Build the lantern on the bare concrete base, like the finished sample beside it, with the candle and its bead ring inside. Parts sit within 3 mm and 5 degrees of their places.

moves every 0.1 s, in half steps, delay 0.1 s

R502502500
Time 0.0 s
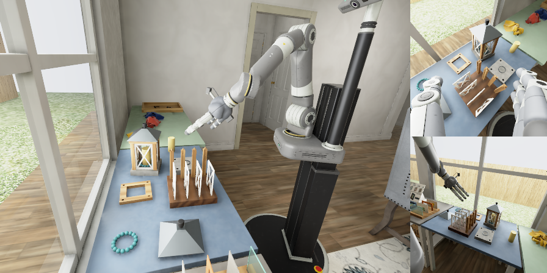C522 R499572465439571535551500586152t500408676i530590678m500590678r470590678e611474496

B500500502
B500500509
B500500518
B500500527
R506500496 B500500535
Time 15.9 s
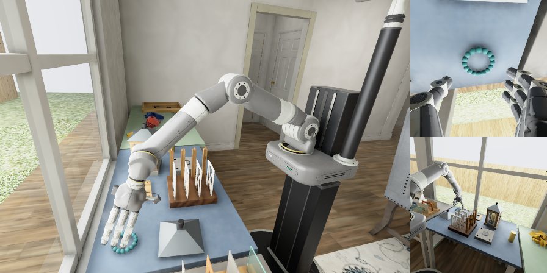C522 R431647390468594486512489401116t500429676i530568678m500568678r470568678e529525431

R503542497
R503540497
R503536499500498500500
R502530501
R502518501
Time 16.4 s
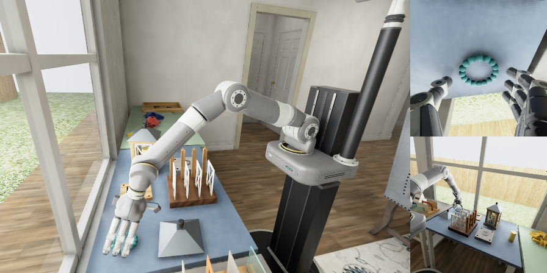C522 R431658389469594487513490401116t500429676i530568678m500568678r470568678e527531429

hold
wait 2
Rt500502500i500490501
Rt500514502
Rt500515502i500490501
Rt500515501i500490500
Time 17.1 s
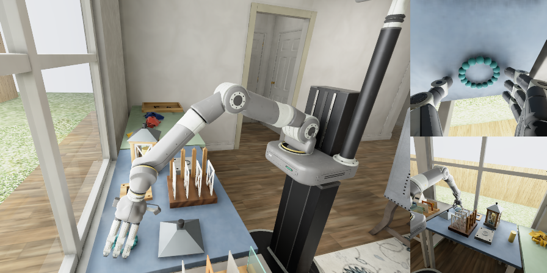C522 R431659389469594487513490401114t500431677i530562679m500568678r470568678e526533429

Rt500515501i500491500
Rt500513500
Ri500494499
Rt500504499i500492500
Rt500499498i500490500
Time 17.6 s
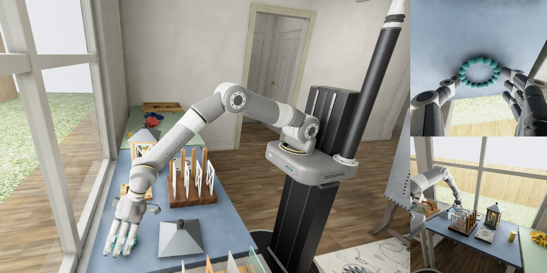C522 R431659389469594487513491401098t500447678i530555679m500568678r470568678e526533429

Rt500495497
Rt500494497i500490500
Rt500497497i500490499
R502496501t500501498
R502474501500502500500
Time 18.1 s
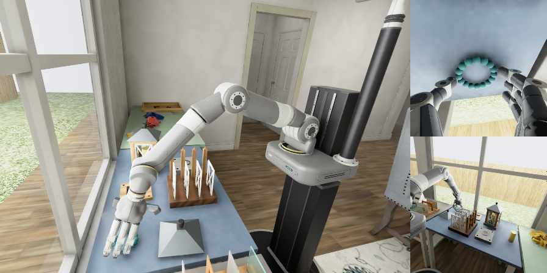C522 R431659389469594486513490401106t500439675i530548679m500568678r470568678e526533429

R502448501
R504420500500504500500
R504404502500506500500
R503396508502506501500
R509398519500508500500
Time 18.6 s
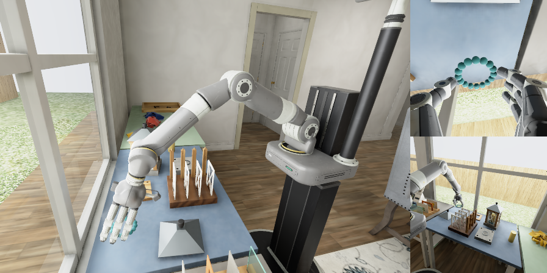C522 R431640389468594487510490401106t500439674i530548678m500568678r470568678e531522430

R514404537500508500500
R521416556501508498500
R526434573501510498500
R528452588501510498500
R529468595500510500500
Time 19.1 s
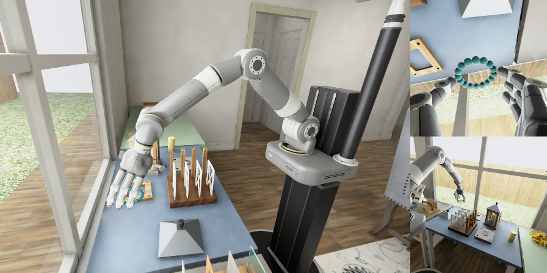C522 R436617404467594490501490400106t500439674i530548678m500568678r470568678e541504437

R532478598500510500500
R534480599501510498500
R534480599501510498500
R531480600501510498500
R533482601501512498500
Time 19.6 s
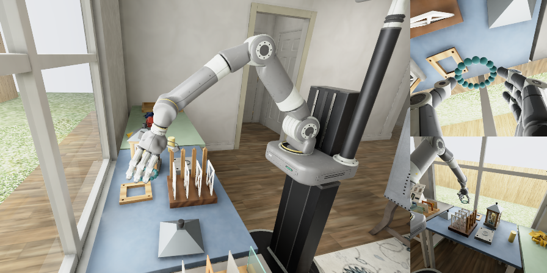C522 R444610431466594493492490401106t500439674i530548678m500568678r470568678e550492450

R533482599500512500500
R532480598500510500500
R532480598501510498500
R533480599501512498500e521486521
R534480597500512500500e521486521
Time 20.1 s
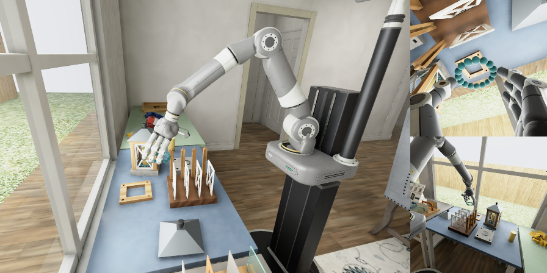C522 R453605459466594497482490402106t500439674i530548678m500568678r470568678e559484462

R533480597502512501500e519490526
R531482600503512499500e516492527
R531482600501512498500e514494526
R533480599500512500500
R534480597500510500500
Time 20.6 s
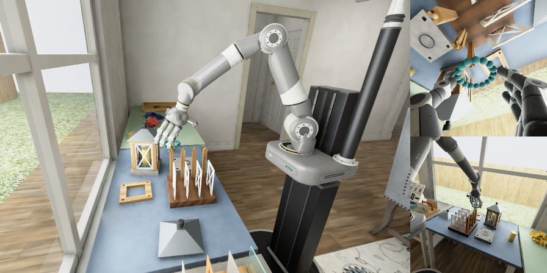C522 R461599486466594501471490405106t500439674i530548678m500568678r470568678e567480469

R532480598500510500500
R532482598501512498500
R533482599501512498500
R534486599500510500500
R533506597500510500500
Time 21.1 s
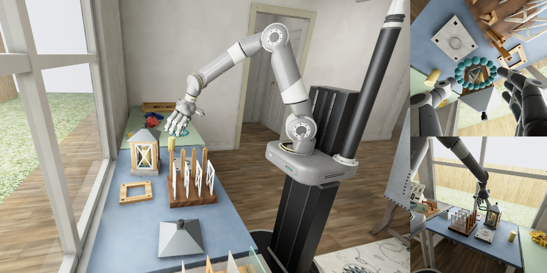C522 R470594514466594504461490408106t500439674i530548678m500568678r470568678e572478476

R529530590502510501500
R523560570502510501500
R518584546500510500500
R510600522500508500500
R504606506502508501500
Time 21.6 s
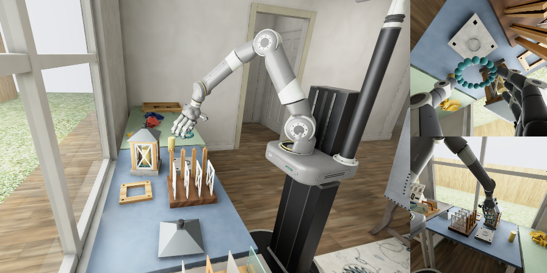C522 R476608534467594507453490412106t500439674i530548678m500568678r470568678e568483486

R503608497502508501500
R503604495502508501500
R503600495502506501500
R503590493502504501500
R503568493
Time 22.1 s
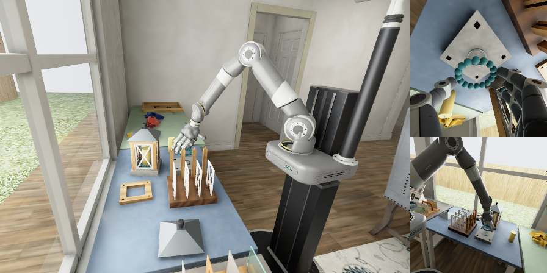C522 R476637535468594510447491416106t500439674i530548678m500568678r470568678e555494495

R503546495499502502500
R501522498
R503508499
hold
hold
